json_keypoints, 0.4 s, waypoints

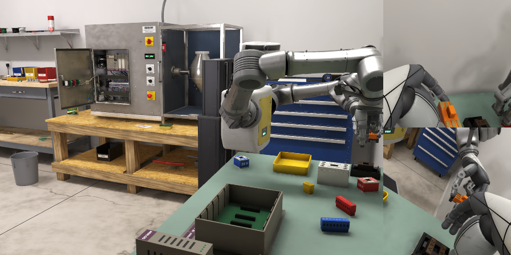R 535 -424 939, 0 -1 -100, 2 100 -1, 46, tips 14 21 133, 25 83 135, 6 83 135, -11 44 71. L 554 -279 931, -1 -79 -62, -100 2 -1, 29, tips 14 -19 134, 17 -82 135, 7 -48 68, -11 -47 60. Base. Camera 536 -1583 1218, -44 87 -22, 89 45 -1
{"right": {"points": [535.1, -423.0, 1059.3, 534.5, -457.1, 939.6, 536.0, -391.2, 939.0], "thumb": [13.7, 20.7, 133.4], "index": [25.2, 83.0, 134.9], "middle": [6.4, 82.7, 134.7], "ring": [-10.9, 43.7, 70.8]}, "left": {"points": [555.1, -184.4, 1004.5, 529.0, -278.3, 930.2, 578.4, -279.5, 930.8], "thumb": [13.5, -19.4, 133.6], "index": [16.7, -81.6, 135.1], "middle": [7.0, -48.5, 67.9], "ring": [-10.8, -47.0, 60.0]}, "base": [0.0, 0.0, 0.000]}

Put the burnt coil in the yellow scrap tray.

{"right": {"points": [552.9, -406.0, 1038.1, 552.2, -441.0, 917.9, 554.5, -370.1, 918.2], "thumb": [12.7, 17.4, 133.6], "index": [25.5, 85.2, 135.1], "middle": [6.4, 84.3, 134.9], "ring": [-10.9, 43.2, 71.0]}, "left": {"points": [555.3, -177.9, 1005.3, 536.2, -271.6, 930.8, 570.7, -272.5, 931.1], "thumb": [15.4, -42.9, 128.7], "index": [19.0, -58.7, 130.0], "middle": [7.0, -48.5, 67.8], "ring": [-10.8, -47.1, 60.0]}, "base": [0.2, 0.2, 0.000]}
